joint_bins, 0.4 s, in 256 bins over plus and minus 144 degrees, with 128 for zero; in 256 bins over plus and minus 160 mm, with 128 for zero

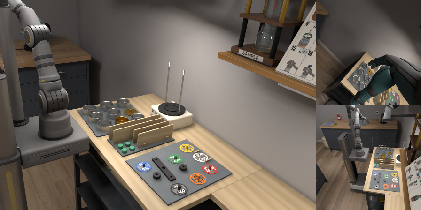R joints -95 16 9 55 -42 113 87, 92 391 1293, 0 0 -100, 100 1 0, 81, tips 13 -10 103, 20 89 104, 5 90 105. Torso joints 580. Base. Camera -255 -1155 1663, 54 72 -44, 82 -56 8

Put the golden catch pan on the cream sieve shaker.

134 111 125 156 132 111 124 255 128 128 128 128 128 128 128 128 128 128 128 128 128
